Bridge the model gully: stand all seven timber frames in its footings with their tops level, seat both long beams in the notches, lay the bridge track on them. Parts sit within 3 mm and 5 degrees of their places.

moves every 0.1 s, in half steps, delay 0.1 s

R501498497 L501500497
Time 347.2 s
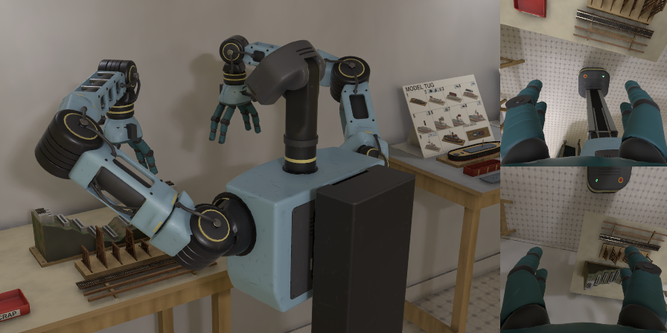C520 R490631679500600500429500430112t519434631i519566631m481566631r481434631e561590655 L431629595500600500571500570112t519566631i519434631m481434631r481566631e424588520

R501494497 L501494497
R501484497e496486500 L501484497e499486503
R501470497e498470501 L501470497e499470503
R503454496e498454501 L503454496e499454503
R503442496e496448500 L503442496e502446504
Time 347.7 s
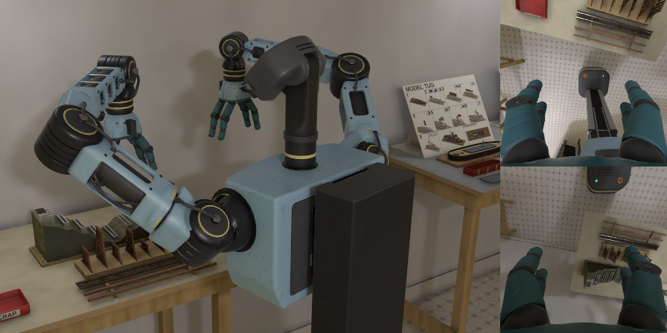C520 R490625679500600500429500430112t519434631i519566631m481566631r481434631e561586654 L431624595500600500571500570112t519566631i519434631m481434631r481566631e424583520

R504434498e495446498 L504434498e503444505
R502436499e492446497 L502436499e503446505
R501444497e495448498 L502444499e500450504
R501450497e496450500 L501450497e499450503
R501450497e496450502 L501450497e499450503
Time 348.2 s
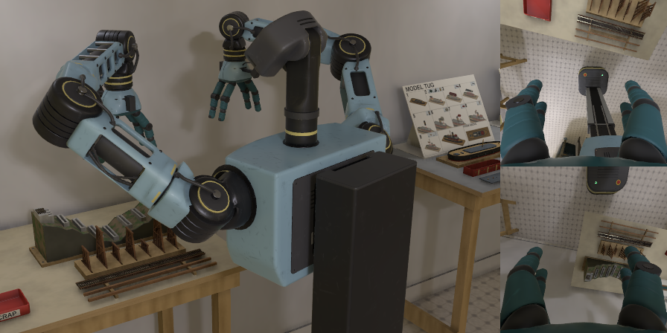C520 R490613679500600500429500430112t519434631i519566631m481566631r481434631e561574654 L431612595500600500571500570112t519566631i519434631m481434631r481566631e424572520

R501448497e496450502 L501448497e499448503
R501446497e496448500 L501446497e499448503
R501446497e496448500 L501448497e499448503
R501446497e496448500 L501448497e499448503
R501450497e498448501 L501450497e499448503
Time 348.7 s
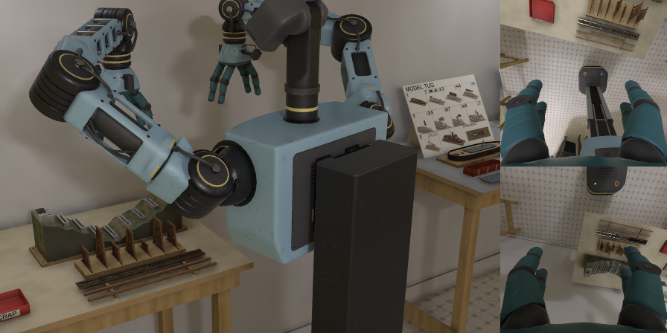C520 R490602679500600500429500430112t519434631i519566631m481566631r481434631e561563654 L431601595500600500571500570112t519566631i519434631m481434631r481566631e424560520

R503458496e499450503 L501456497e496450502
R504472498e499464503 L501472497e496464502
hold
hold
hold
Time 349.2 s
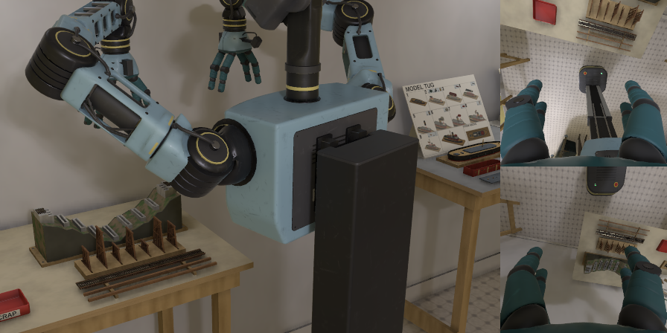C520 R490597679500600500429500430112t519434631i519566631m481566631r481434631e561556655 L431595595500600500571500570112t519566631i519434631m481434631r481566631e424553520

hold
B504500494
L503496496 B512500483
B522500468
R496502506 B531500455
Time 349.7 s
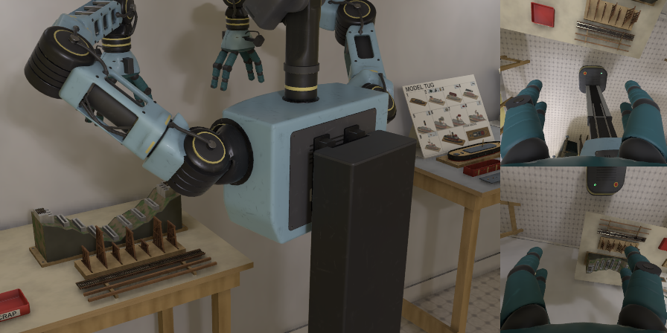C520 R495596684500600500425500434112t519434631i519566631m481566631r481434631e563556656 L430595605500600501575500566112t519566631i519434631m481434631r481566631e420553528

B539500444
L499502507 B545499436
B549499430
B551498426
B552498425
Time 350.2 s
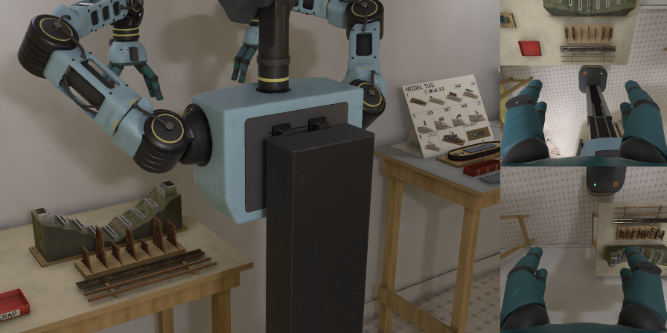C520 R511597707500600500412500452112t519434631i519566631m481566631r481434631e573556664 L431595643500600500588500548112t519566631i519434631m481434631r481566631e404553572

B550498427
B547499432
B541499440
B534500451
B526500463
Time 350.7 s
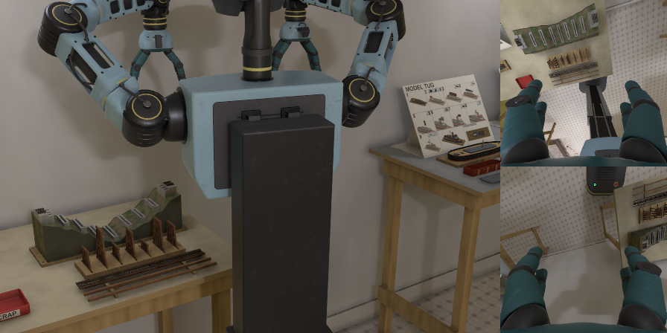C520 R536597727500600500403499474112t519434631i519566631m481566631r481434631e586556669 L443595684500600500597500526112t519566631i519434631m481434631r481566631e400553618

B517500476
B508500489
hold
hold
hold
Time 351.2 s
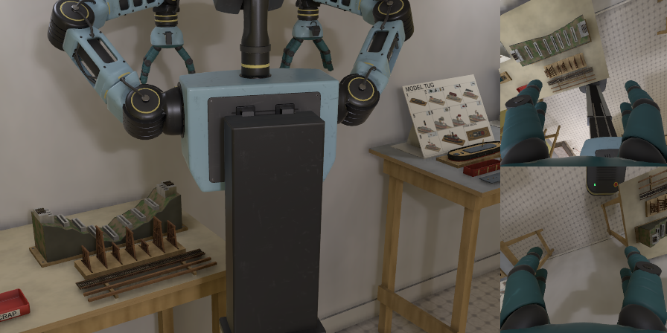C520 R540596728499600500403500477112t519434631i519566631m481566631r481434631e588556670 L446595688500600500597500523112t519566631i519434631m481434631r481566631e400553627

hold
hold
hold
hold
hold
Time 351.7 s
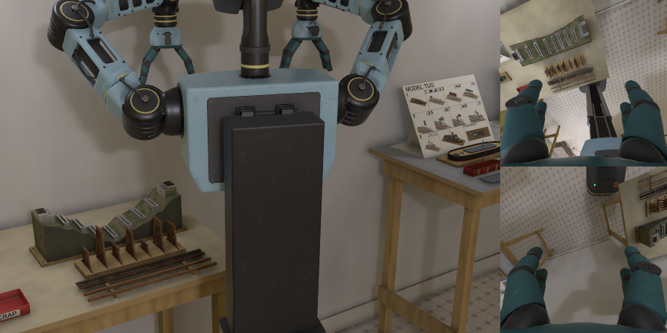C520 R540596729500600500403500477112t519434631i519566631m481566631r481434631e588556670 L445595688500600500597500523112t519566631i519434631m481434631r481566631e400553627

hold
hold
hold
hold
L488516490500498500500t500488500i500512500m500512500r500488500
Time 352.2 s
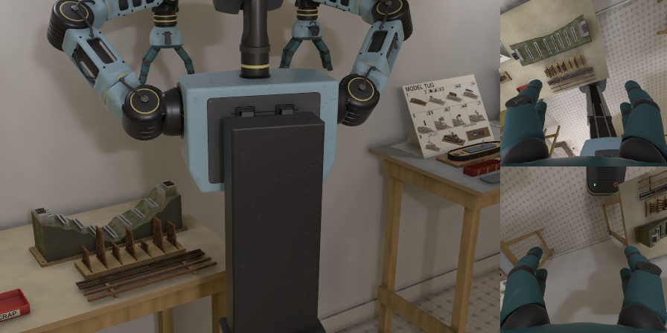C520 R539596728500600500403500477112t519434631i519566631m481566631r481434631e587556670 L445595688500600500597500523112t519566631i519434631m481434631r481566631e400553627

L476534478500494500500
L461562466500492500500t500489500i500511500m500511500r500489500
L449582460500490500500t500489499i500510499m500510499r500489499
L442600455500488500500t500489500i500511500m500511500r500489500
L439606454500486500500t500489500i500511500m500511500r500489500e446550453
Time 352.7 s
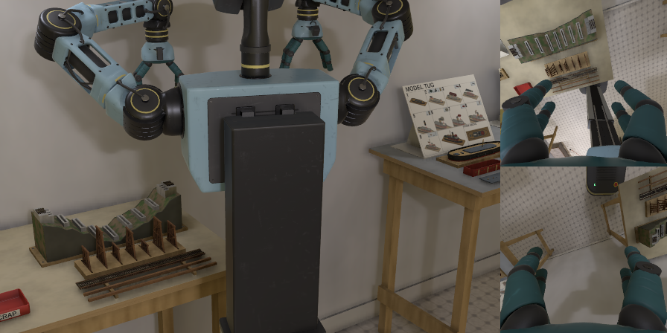C520 R539596728500600500403500477112t519434631i519566631m481566631r481434631e588556670 L436611681500600500596500529076t519545631i519453631m481453631r481547631e391560621

L441608453500486500500t500488500i500512500m500512500r500488500e451552451
L444608454500488500500t500488500i500511500m500511500r500488500e456554451
L444608454500488500500t500488500i500511500m500511500r500489500
L444610454498488501500t500488500i500512500m500512500r500488500
L442610455498488501500t500488500i500512500m500512500r500488500e464576451
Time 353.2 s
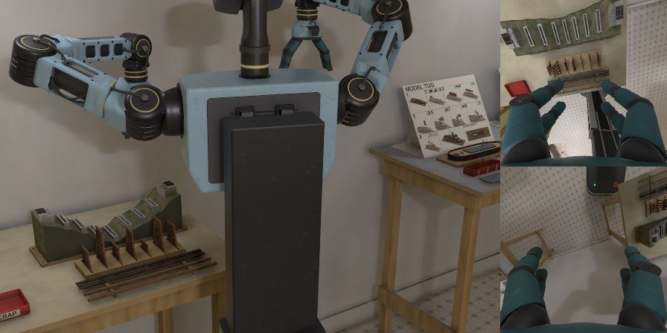C520 R539596728500600500403500477112t519434631i519566631m481566631r481434631e588556670 L423635672500600500592500539041t519526631i519469631m481469631r481530631e380573609

L444610454500488500500t500488500i500513500m500513500r500488500e469584446
L442610455500488500500t500494500i500513500m500513500r500488500e476578443
L444610454500486500500t500495500i500506500m500506500r500494500e484572445
L444610454501488502500t500499500e491562446
L445610456501488502500t500493498i500508497m500508497r500492497e494550447
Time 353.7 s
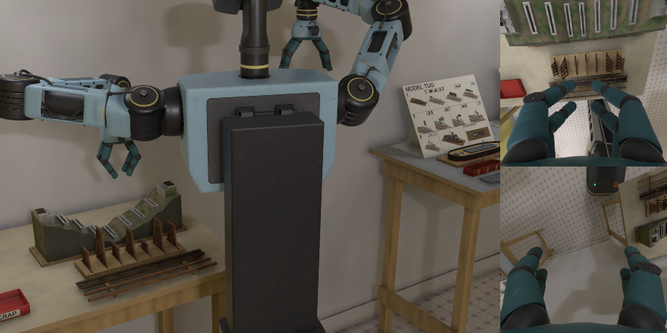C520 R539596728500600500403500477112t519434631i519566631m481566631r481434631e588556670 L412657663501600500589499546019t519517631i519481631m481481631r481519631e375590597

L446608458501488502500t500499500i500503500m500503500r500497500e499540453
L448602459501488502500i500501500m500501500r500499500
L456588466501490502500
L467570474501492502500
L481552485
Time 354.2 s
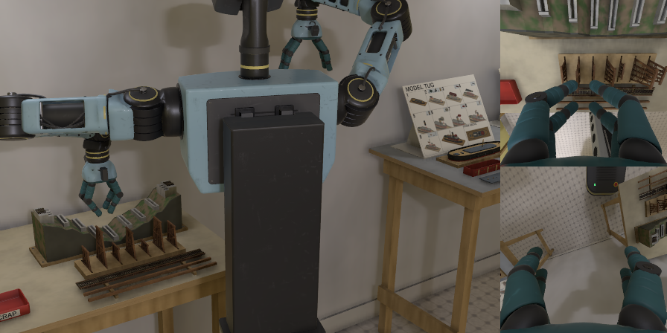C520 R539596728500600500403500477112t519434631i519566631m481566631r481434631e587556670 L401679656500600500585500553015t519516631i519484631m481484631r481516631e375596589

L494538492
L500526496
L502514499
L502506499
hold
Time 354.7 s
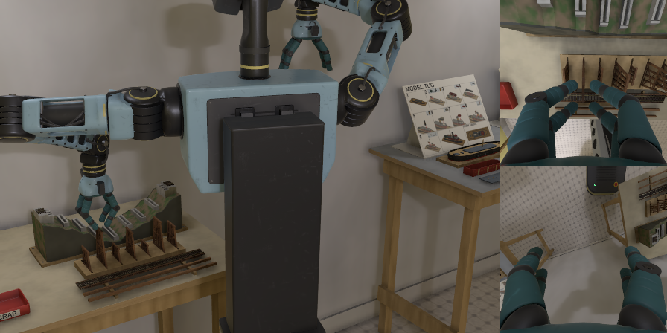C520 R539596728500600500403500477112t519434631i519566631m481566631r481434631e587556670 L400685655500600500584500554016t519516631i519484631m481484631r481516631e375597590

hold
L501498497
hold
L501500497
L502510499
L501520497
L499526498
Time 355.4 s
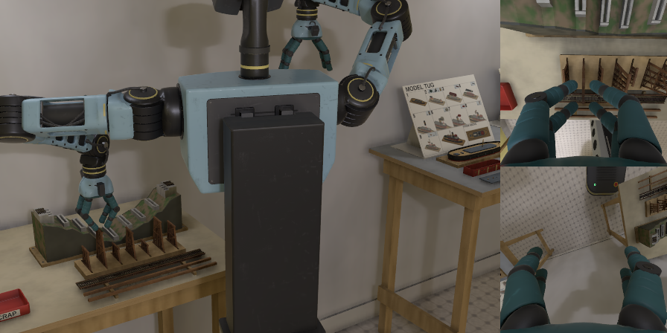C520 R539596728500600500403500477112t519434631i519566631m481566631r481434631e587556670 L400686655500600500584500554016t519516631i519484631m481484631r481516631e375597591

L499526498
L502518499
Le502506504
hold
L501498497t500495500i500505500m500505500r500495500
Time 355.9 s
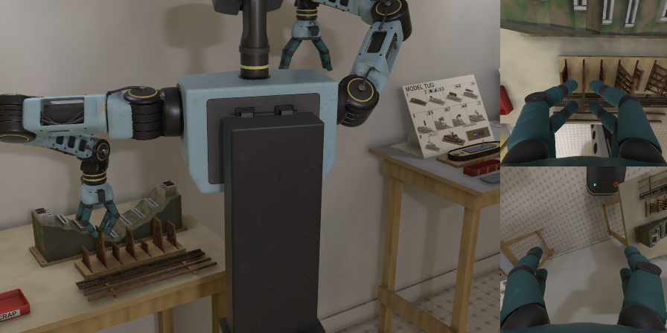C520 R539596728500600500403500477112t519434631i519566631m481566631r481434631e587556670 L400690655500600500584500554015t519516631i519484631m481484631r481516631e375598592

hold
Lt500494500i500505500m500505500
Lt500494500i500505500m500505500r500495500
Lt500494500i500505500m500505500r500495500
Lt500495500i500505500m500505500r500495500
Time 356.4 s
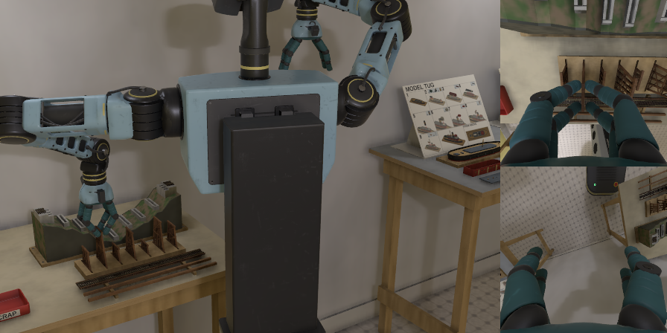C520 R539596728500600500403500477112t519434631i519566631m481566631r481434631e587556670 L400690655500600500584500554002t519508632i519490631m481490631r481509631e375598592

Lt500500499i500499500m500500499r500495500
Lt500495498i500505498m500505498r500497499
Lt500491496i500512495m500511495r500491496
Lt500488494i500518491m500518491r500486492
L501496497i500518491r500486492
L502478499
L501454502
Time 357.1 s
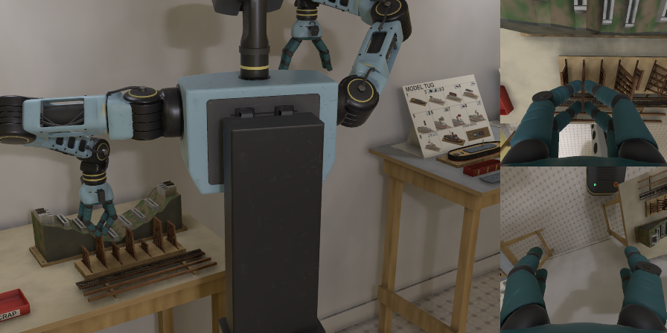C520 R539596728500600500403500477112t519434631i519566631m481566631r481434631e587556670 L399688655500600500584500554000t519506631i519491631m481491631r481507630e375598592

L501434515
L501428533
L498438568
L496454600
L494474623
